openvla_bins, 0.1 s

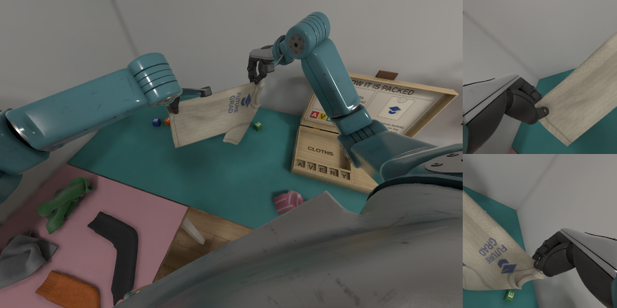R 79 -242 574, -9 43 90, -49 -80 34, 0, tips 12 45 122, 22 55 125, 4 57 126. L -168 -133 512, -7 43 90, 39 84 -37, 1, tips 17 -40 123, 20 -57 125, 4 -55 124. Base. Head -26 56. Camera 1425, 0 -56 -83

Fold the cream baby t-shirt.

120 128 128 128 126 126 0 128 128 128 128 128 128 128 128 128 122 130 127 128 126 126 0 128 128 128 128 128 128 128 128 128 128 128 125 128 128
